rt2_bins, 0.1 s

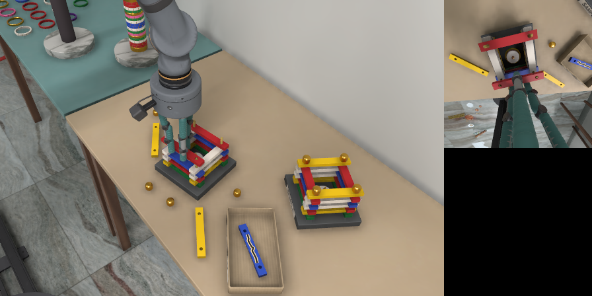R 578 -80 113, 1 0 -100, 66 -75 1, 27. Camera 256 -592 760, 45 51 -73, 78 -63 4

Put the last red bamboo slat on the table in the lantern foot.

0 128 128 125 128 128 128 218
